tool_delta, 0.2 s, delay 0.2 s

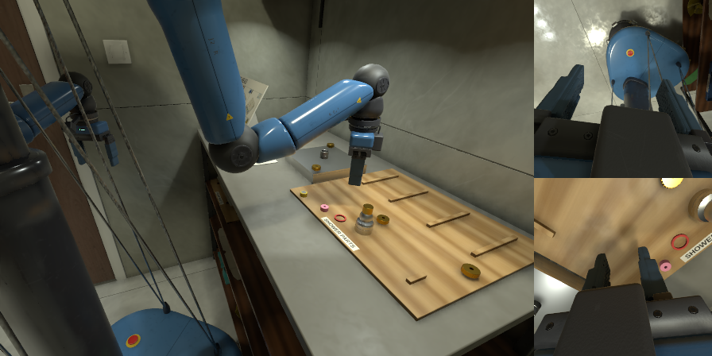R 227 293 586, 3 100 2, -32 3 -95, 38. L -527 331 752, 0 100 0, 100 0 -9, 94. Base. Camera 377, 1 46 89, 100 -1 0

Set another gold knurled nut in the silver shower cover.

R563560499498499430500 L500500500 B500500500
